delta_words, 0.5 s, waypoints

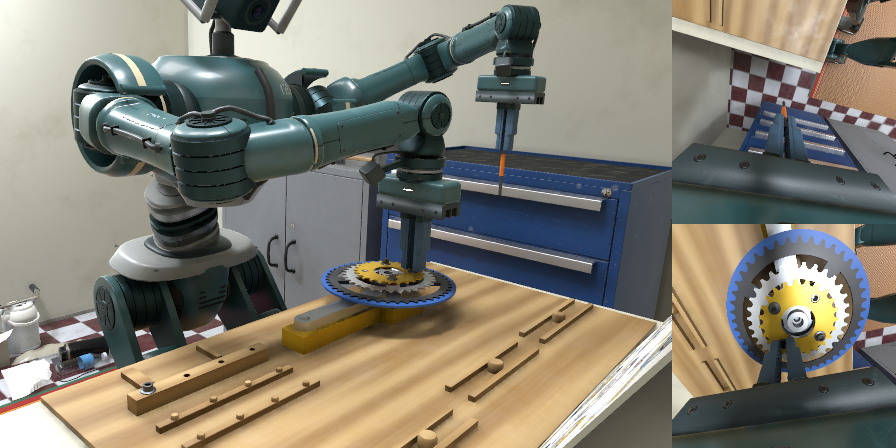R 120 238 787, 0 100 0, -74 1 68, 9. L 313 88 1052, 0 100 0, -76 0 65, 4. Base. Camera 321, 1 23 97, 100 -4 0

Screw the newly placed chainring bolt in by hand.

R up 1 tipaway 0 open 10 L right 0 close 4 B500500500
